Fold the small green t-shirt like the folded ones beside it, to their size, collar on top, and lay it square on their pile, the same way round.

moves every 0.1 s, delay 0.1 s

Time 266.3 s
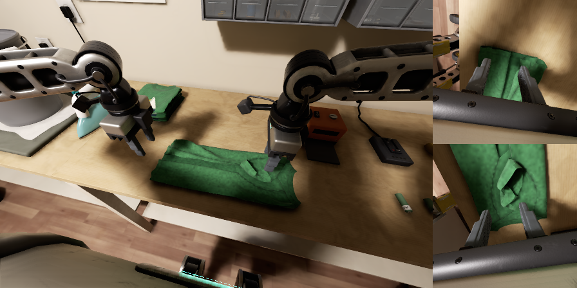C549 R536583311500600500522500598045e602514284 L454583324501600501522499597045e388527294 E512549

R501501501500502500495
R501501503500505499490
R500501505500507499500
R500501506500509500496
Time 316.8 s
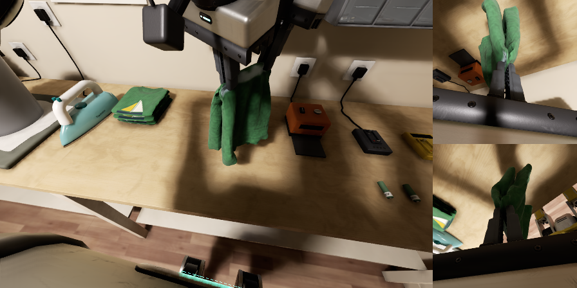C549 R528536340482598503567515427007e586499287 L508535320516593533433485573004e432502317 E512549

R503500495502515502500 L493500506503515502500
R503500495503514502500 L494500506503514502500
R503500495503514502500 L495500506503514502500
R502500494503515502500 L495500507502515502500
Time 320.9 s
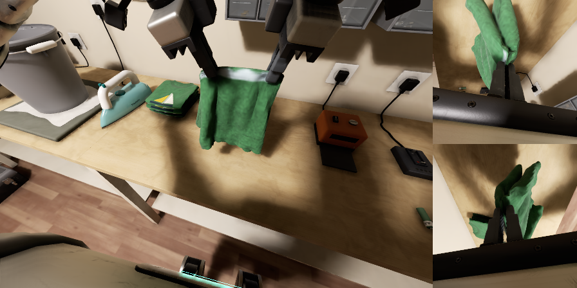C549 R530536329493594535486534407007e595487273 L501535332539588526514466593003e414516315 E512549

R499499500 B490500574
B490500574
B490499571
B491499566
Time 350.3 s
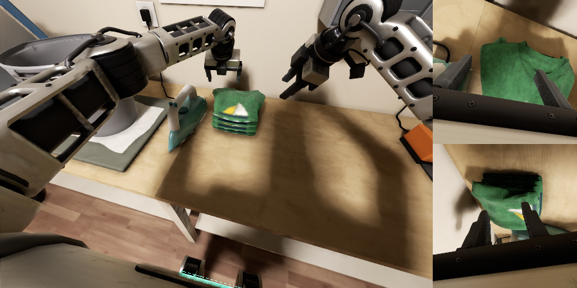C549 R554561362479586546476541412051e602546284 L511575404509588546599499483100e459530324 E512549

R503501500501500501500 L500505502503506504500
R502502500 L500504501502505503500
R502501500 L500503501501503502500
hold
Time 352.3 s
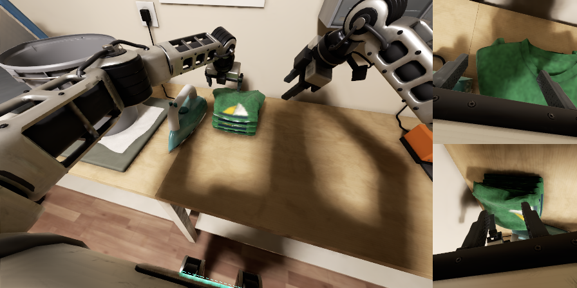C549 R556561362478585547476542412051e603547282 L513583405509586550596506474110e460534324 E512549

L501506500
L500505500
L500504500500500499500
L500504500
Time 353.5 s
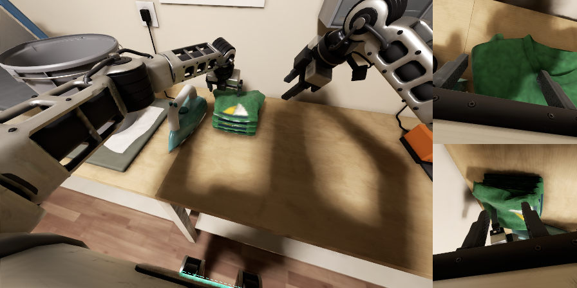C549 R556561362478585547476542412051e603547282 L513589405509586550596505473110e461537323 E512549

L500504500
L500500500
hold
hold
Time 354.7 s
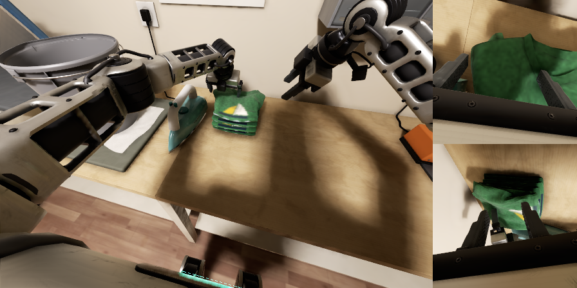C549 R556561362478585547476542412051e603547282 L513589405510587549596504474110e460538324 E512549

L500502500499500498500
L500502500500500498494
L501502500500500499500
L502501500500500500490
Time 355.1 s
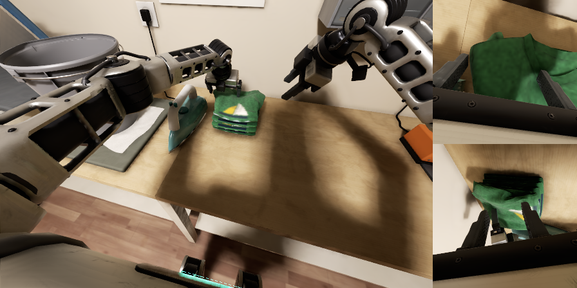C549 R556561362478585547476542412051e604547282 L513590405515586548596499473104e459538324 E512549

L503501499
L503501499500500500492
L504501499
L504501499500500501494
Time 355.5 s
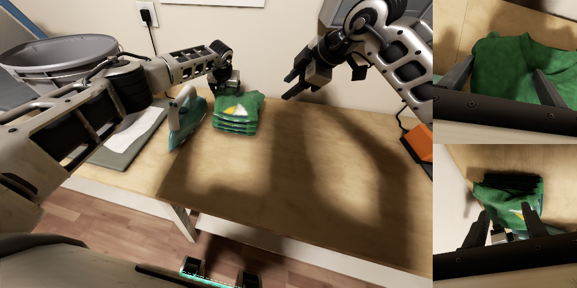C549 R556561362478585547476542412051e604547282 L514590405515586548596498473092e460538324 E512549

L504500499
L503500500500500500494
L503501499500500500500
L503501499500500501494
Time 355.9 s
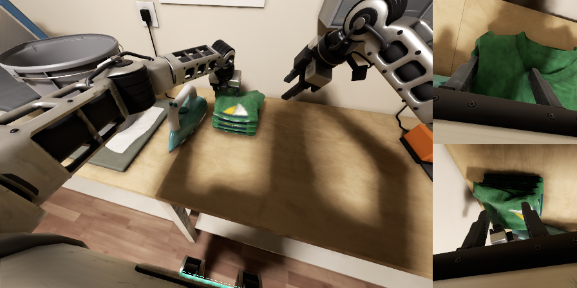C549 R556561362478585547476542412051e603547282 L516590405514586548596499473079e461538323 E512549

L504500499500500502500
L504500499500500502494
L505500499
L504501500500500501494
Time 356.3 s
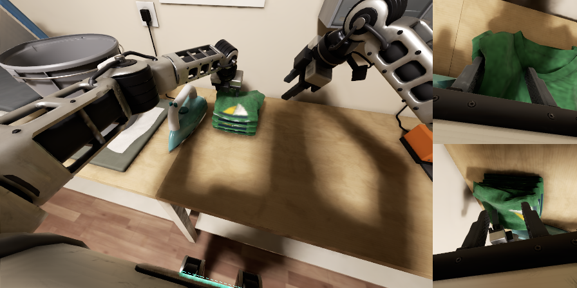C549 R556561362478585547476542412051e604547282 L517590404513587548596501473068e463538323 E512549

L504500499
L503500499501500501500
hold
L502501500
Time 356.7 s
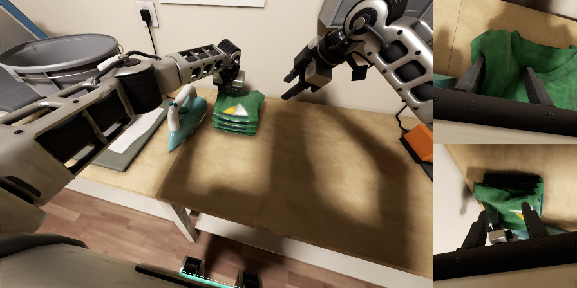C549 R556561362478585547476542412051e604547282 L518590404511586549596502474062e465538323 E512549

hold
hold
hold
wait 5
L501500500499500500494
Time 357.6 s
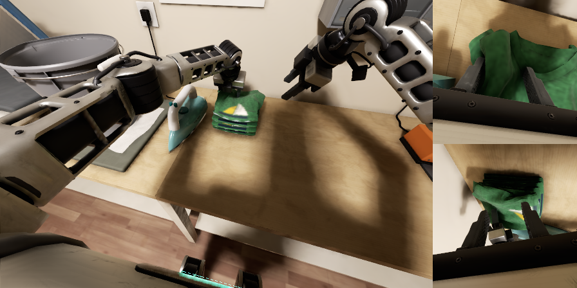C549 R556561362478585547476542412051e604547282 L519590404511586549596502473062e465538323 E512549

L503500499
L504501499500500500494
L504501499
L503500499500500501494
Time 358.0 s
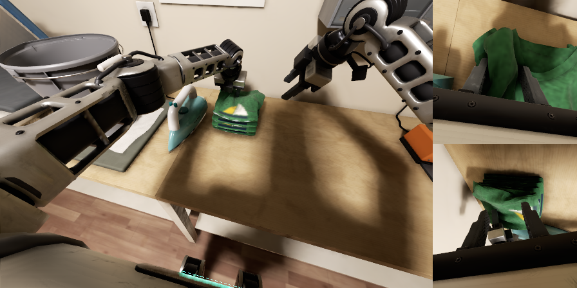C549 R556561362478585547476542412051e603547282 L520590403511587549596502473050e466538322 E512549

L504500499
L504501500500500501493
L503501500
L503500499500500501494
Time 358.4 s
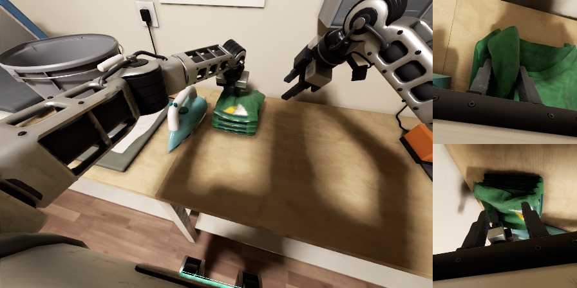C549 R556561362478585547476542412051e603547282 L521590403510587549596504473037e469537322 E512549

L504500499
L504501499500500501494
L504501499
hold
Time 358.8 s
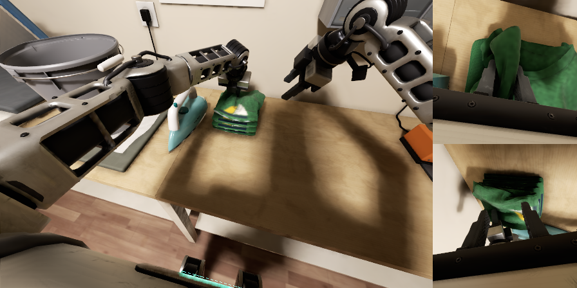C549 R556561362478585547476542412051e604547282 L523590403509587549596505473026e471537321 E512549

hold
hold
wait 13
L503501499501500499496
L505500499501499498500
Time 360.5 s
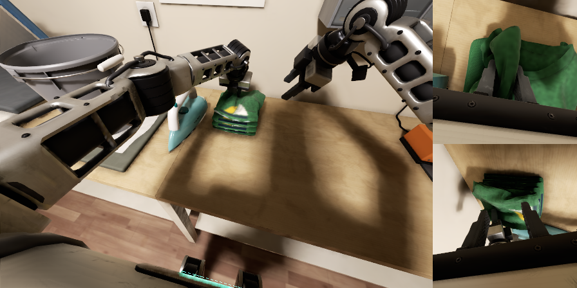C549 R556561362478585547476542412051e604547282 L523590402509587549596505473026e471537321 E512549

L504500499500499497496
L504500499
L502501500499500499496
hold
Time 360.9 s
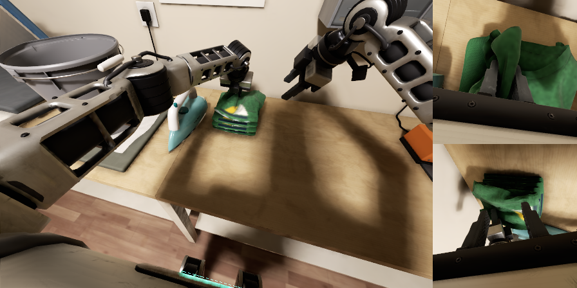C549 R556561362478585547476542412051e604547282 L525589402511586550597503474020e471537321 E512549

L501500500500501499496
hold
L500501500500500500496
hold
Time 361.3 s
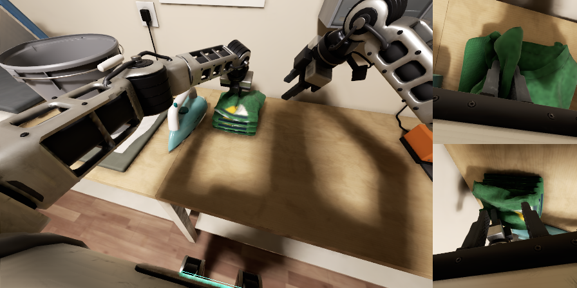C549 R556561362478585547476542412051e604547282 L525589402512586549596502473016e470537321 E512549

hold
hold
L501501500500500500496
hold
hold
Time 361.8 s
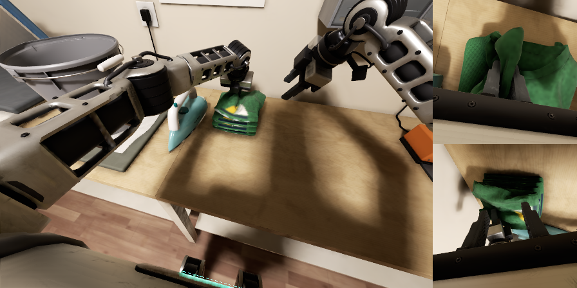C549 R556561362478585547476542412051e604547282 L525589402511586549597502474014e471537321 E512549

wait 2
L500500500499500499500
L500498500499500498500
L500496501499500496500
L500495501498500496500
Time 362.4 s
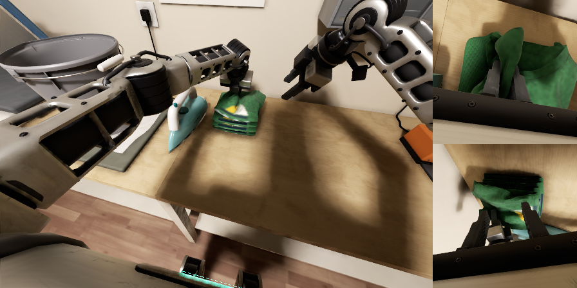C549 R556561362478585547476542412051e603547282 L525589402513587548597500474014e470537321 E512549

L499496500498500496500
L499498500499500496500
L498500501499500495500
L497500501499500494500
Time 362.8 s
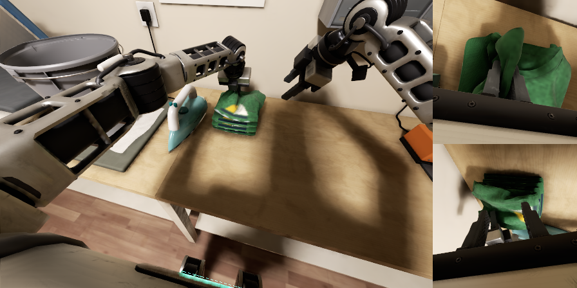C549 R556561362478585547476542412051e604547282 L525587402519587546596493474014e467537322 E512549

L497499501498500492500
L496498501498500491500
L497499501498500491500
L497500501498500491500
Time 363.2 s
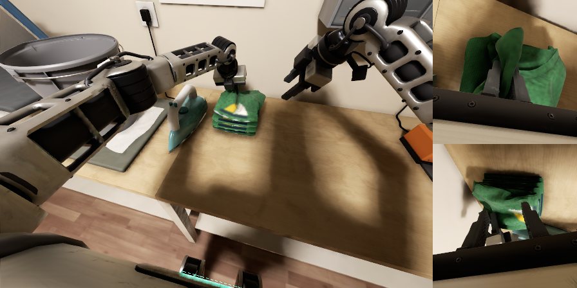C549 R556561362478585547476542412051e604547282 L523587402530585544595479475014e460539323 E512549

L496500501497500491500
L496500501497500491506
L497500501498500491500
L496500501498500491500
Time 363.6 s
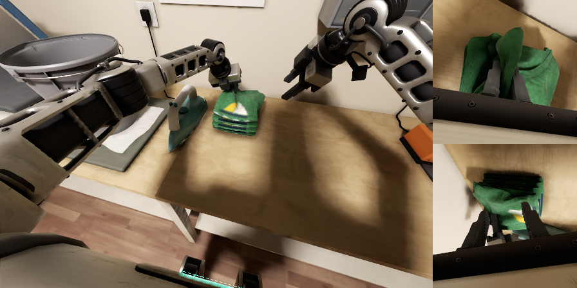C549 R556561362478585547476542412051e603547282 L522587403540582541591467476014e456541324 E512549

L496500501498501491500
L496501502498500491500
L497502501497500491500
L497501501497500491500
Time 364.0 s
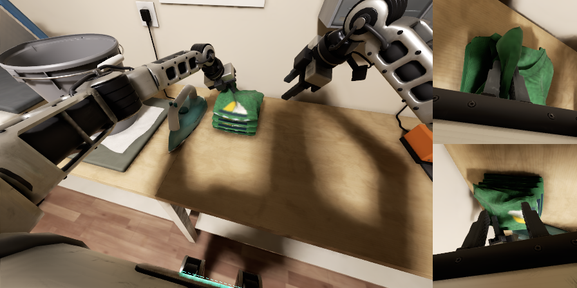C549 R556561362478585547476542412051e603547282 L520587403551577538586455477014e451544324 E512549

L497501501498500492500
L497501501499500493500
L498501501499500495500
L499501500499500496500
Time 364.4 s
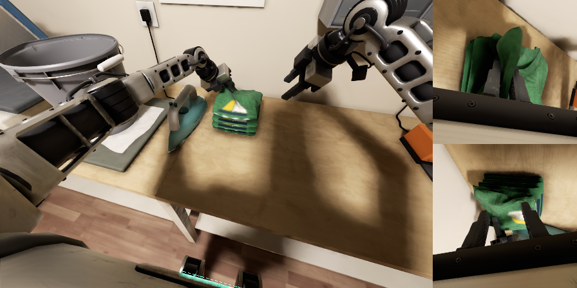C549 R556561362478585547476542412051e603547282 L519587404559572536580445478013e448547323 E512549

hold
L499500500
hold
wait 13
L498499500500500501510
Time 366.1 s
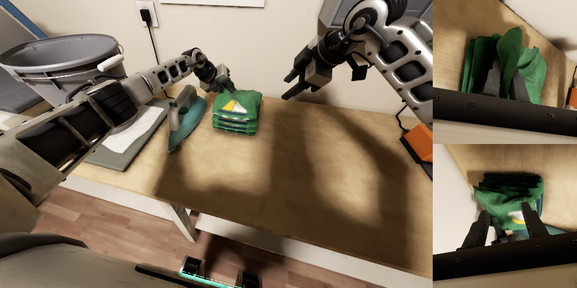C549 R556561362478585547476542412051e603547282 L519588404561571535579442479013e447548323 E512549

L496498500500500503514
L493497500501500505500
L491496501502500506504
L489497502502500508500
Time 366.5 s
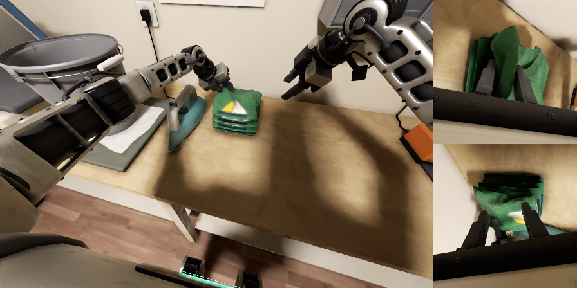C549 R556561362478585547476542412051e603547282 L517587404557574536582447478032e446546323 E512549

L489499502502500510504
L489500502503500512500
L489501501503500513504
L490501502504500513500
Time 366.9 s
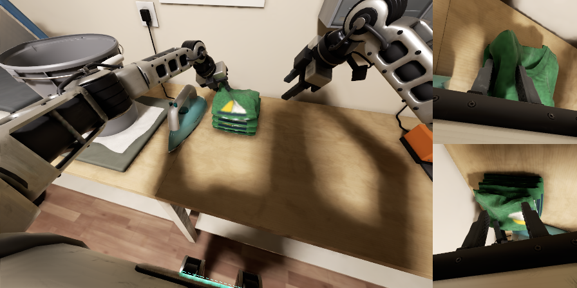C549 R556561362478585547476542412051e603547282 L511586405543581540590464476040e446542324 E512549

L491503502504500513503
L493503502503500513500
L496503501502500511500
L498504500502500508500
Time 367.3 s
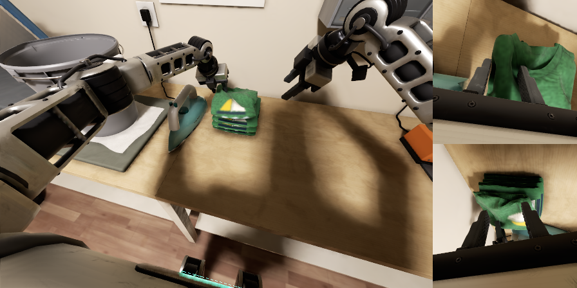C549 R556561362478585547476542412051e603547282 L508587406529585544595481474043e448540324 E512549

L499504500502500506500
hold
hold
hold
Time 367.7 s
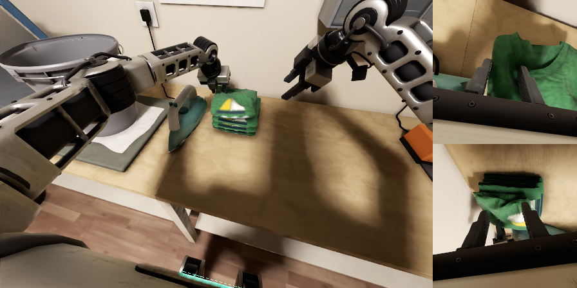C549 R556561362478585547476542412051e603547282 L508588406523586546596488474043e450539324 E512549

R498502503499500501507
R495504505498500503513
R493506508496500505500
R491508511495500506506
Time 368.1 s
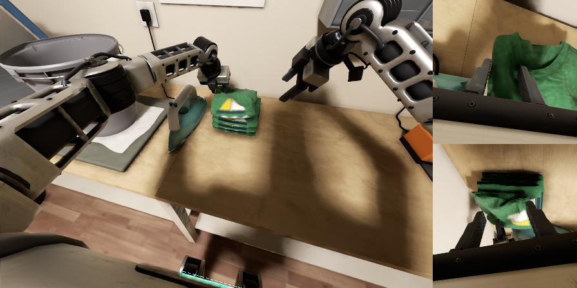C549 R554562363475586545475539412064e602547283 L508588406523586546596488474043e450539324 E512549

R489509513495500507500
R488511514494500508506
R487513515493501509500
R487513515494501509506
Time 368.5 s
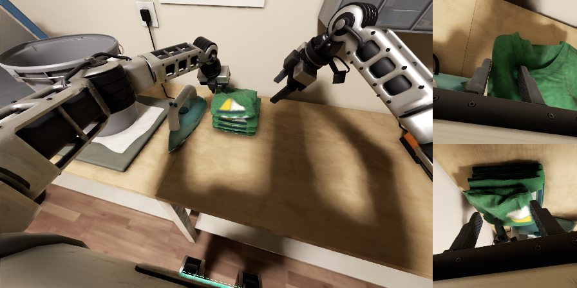C549 R549567369465586537471528408076e597547287 L508588406523586545596488474043e450539324 E512549

R487513514494500509500
R489514514494500508500
R489514513495501507500
R490514512496501506500
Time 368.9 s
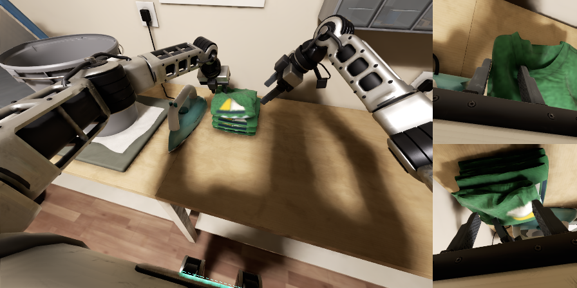C549 R544573375454584530468515407082e588548292 L508588406523586545596488474043e450539324 E512549

R492514510496500506500
R492514509496500506500
R493514508496500505500
R494513508497500504500
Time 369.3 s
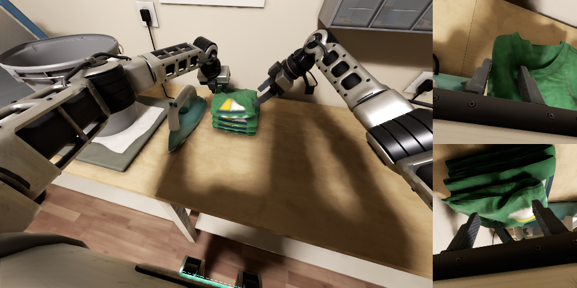C549 R540579380447581524466506406082e580547295 L508588406523586545596488474043e450539324 E512549

R495513507498501503500
R496514505498501502500
R497513504499500502500
R497512503499500502500
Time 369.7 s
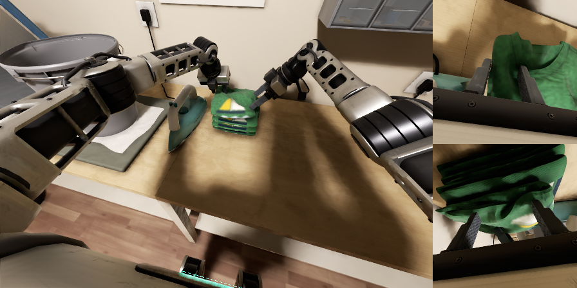C549 R538585382443579522466501406082e573544298 L508588406523586545596488474043e450539324 E512549

R499511502
R500509501
R500506501
R500505500
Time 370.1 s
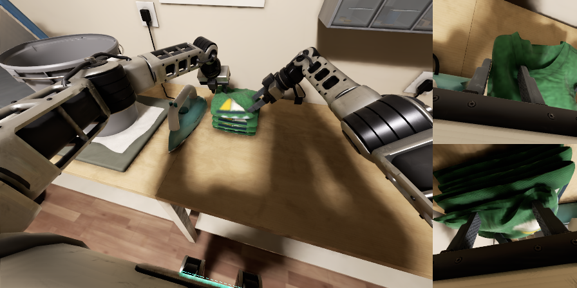C549 R538589383442579521466500406082e568543299 L508588406523586545596488474043e450539324 E512549

R500503500
hold
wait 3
R500502501
L500500501
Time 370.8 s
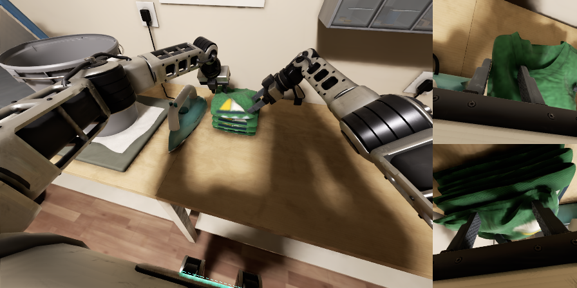C549 R538589383442579521466500406082e568543299 L508588406523586545596488474043e450539324 E512549

R501501500 L501500500
R501501498500501499500 L503500499
R502502496 L503501498
R503502494500501500500 L504501498
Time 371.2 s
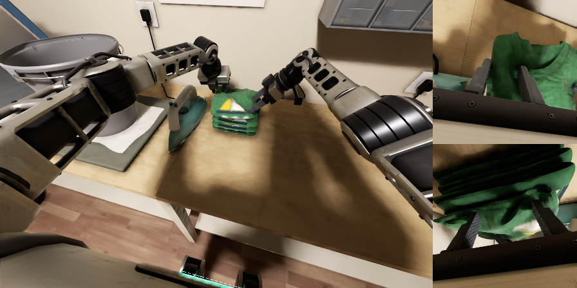C549 R538589382443579522465500406082e571546298 L509588405523586545596488474043e450539324 E512549

R503501493500502500500 L504501497
R503501494 L505500497
R502501496499501500500
hold
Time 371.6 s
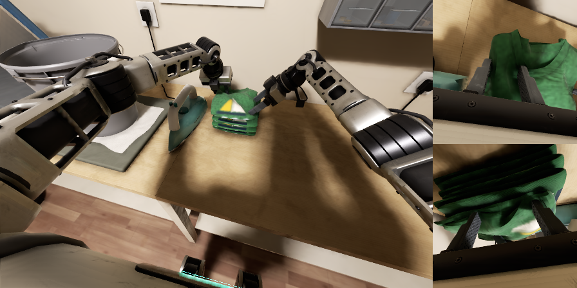C549 R539589380443579523463500407082e577550296 L510588404523586545596488474043e450539324 E512549

R500501499500500500500
hold
hold
hold
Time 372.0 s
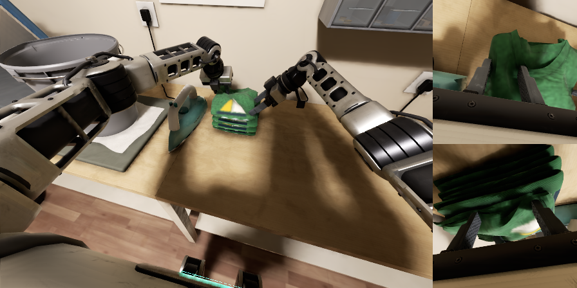C549 R539589380443579523462500407082e577551295 L510588404523586545596488474043e450539324 E512549

hold
L501501500
R500501498 L502501499
R501501496501501499500 L503502498500501500500
R502501495502501499500 L503502497
R502501494502501499500 L503501497
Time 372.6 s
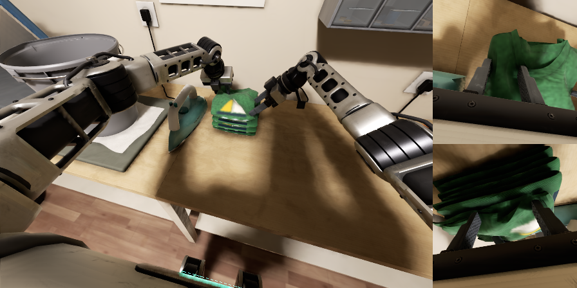C549 R539589379443579524462500408082e579552294 L511588404524586545596488474043e451539324 E512549

R502501494501502500500 L503501498
R502501495 L503501498
R501501497 L503501499
R501501498501500499500 L502501499
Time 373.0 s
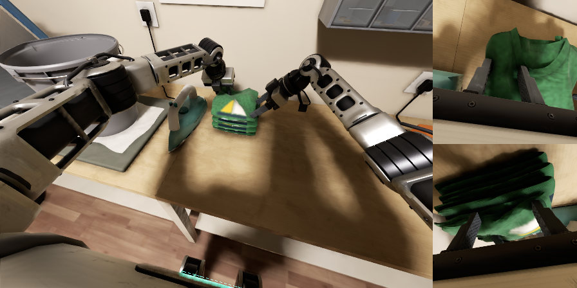C549 R540590376444579526460502408082e583556291 L512588403524586545596488473043e450539324 E512549

hold
hold
hold
hold
R500500500500500500500
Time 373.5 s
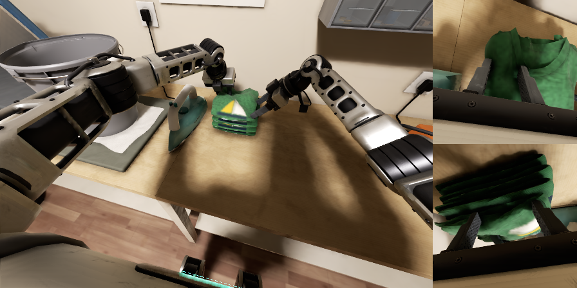C549 R540590376445579527460503409082e584556291 L513588402524586545596488473043e451539324 E512549

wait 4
R500498500 L500498500499500501504
R500494500 L500494500499500501507
R501490500 L501490500
R502486500500500499500 L500487500
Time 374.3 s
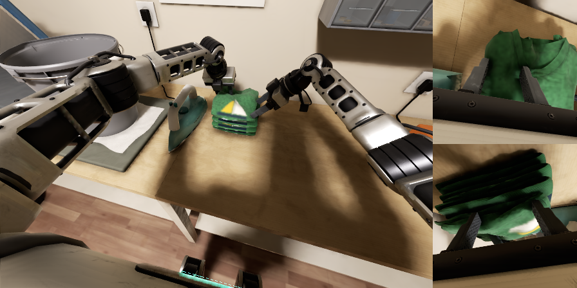C549 R540588376445579527460503409082e584556291 L513587402523587545596488473050e451538324 E512549

R503483499501500497500 L499484500500500501500
R504482498501500496500 L499483500499500501500
R506483498501500496500 L499484499498500502500
R507483498502500496500 L499484500498500502500
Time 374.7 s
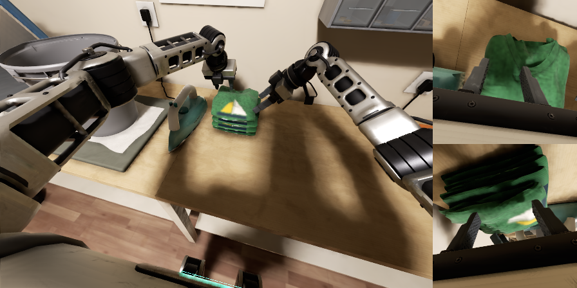C549 R542581375448581528460506409082e587552291 L512580402522587544596489473050e452534325 E512549

R509483497502500494500 L499484499498500502500
R510483497502499493500 L498484499497500503500
R510484497502499493500 L498485499497500504500
R511486497502499493500 L498486499497500503500
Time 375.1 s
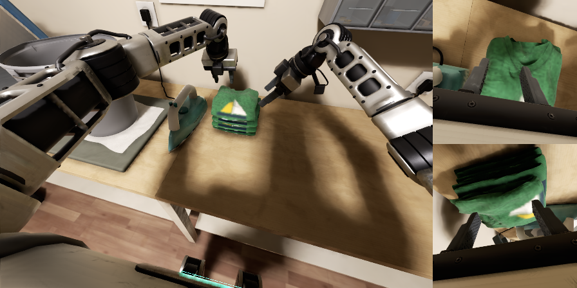C549 R545574374455584530461511409082e589549291 L512574402519589541596492474050e455530325 E512549

R510488497502500494500 L499489499498500502500
R506492498501500496500 L499492500499500502500
R503496499
hold
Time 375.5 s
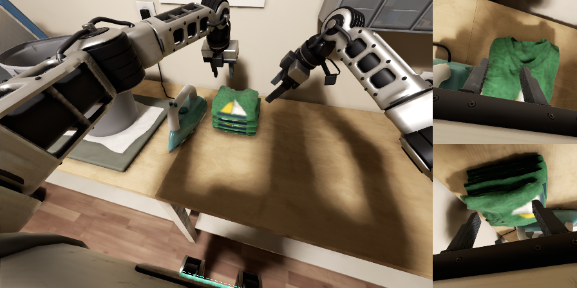C549 R549569373462587532463517409082e591545291 L511569402515591538596495474050e459527324 E512549

hold
hold
L496501499500500501485
L492502497500500503470
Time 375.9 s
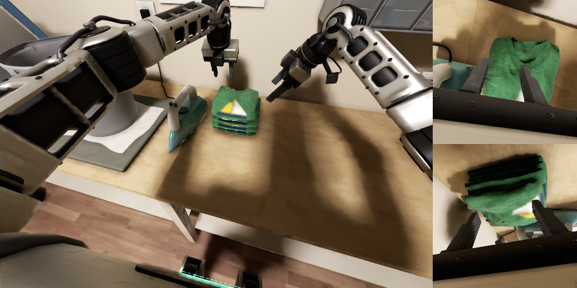C549 R549569373462587532463517409082e592545291 L511569401515591538596495474050e459527324 E512549

L487504496501500505500
L485506496502500507489
L484509496502500507500
L485510495502500507493
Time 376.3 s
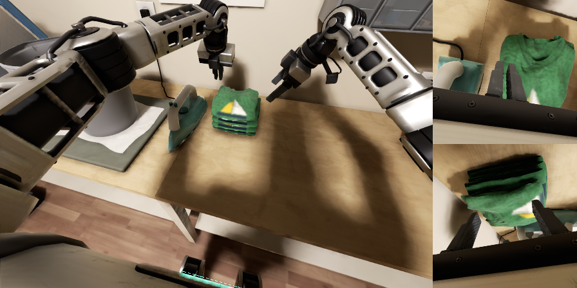C549 R549569373462587532463517409082e592545291 L505571400507591540596504474007e454527324 E512549

L485512495502500507500
L487513496501500507500
L489514497501500507500
L492513498502501507500
